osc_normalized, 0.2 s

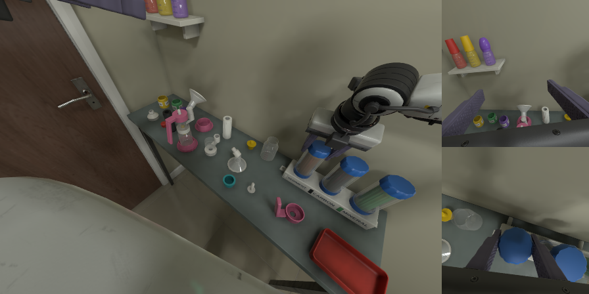R 535 -124 150, 34 -5 -94, -13 -99 0, 58. L 379 345 483, 96 -5 -29, -7 -100 -6, 128. Base. Camera 142 32 507, 61 27 -75, 40 -92 0

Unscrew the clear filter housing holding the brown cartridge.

[-0.003, 0.020, 0.002, -0.002, 0.007, 0.607, 0.26, 0.000, 0.000, 0.000, 0.000, 0.000, 0.000, -1.00, 0.000, 0.000, 0.000]
